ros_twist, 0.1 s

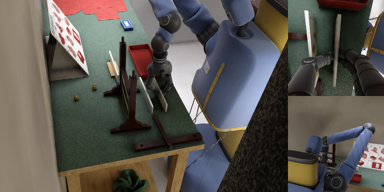R 432 44 37, -8 0 -100, -100 -3 8, 2, tips 0 -13 176, 15 11 178, -15 11 177. Base. Camera 830 1099 1010, -22 -71 -67, -97 24 6

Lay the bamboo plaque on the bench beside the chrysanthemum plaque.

twist: {linear: {x: 0.000, y: 0.000, z: 0.000}, angular: {x: 0.00, y: 0.00, z: 0.00}}
gripper: {position: 0.004}
thumb: {thumb_x: 0.000, thumb_y: -0.012, thumb_z: 0.001}
index: {index_x: 0.000, index_y: 0.011, index_z: 0.001}
middle: {middle_x: 0.000, middle_y: 0.011, middle_z: 0.000}
cmd_vel: {linear: {x: 0.000, y: 0.000}, angular: {z: 0.00}}
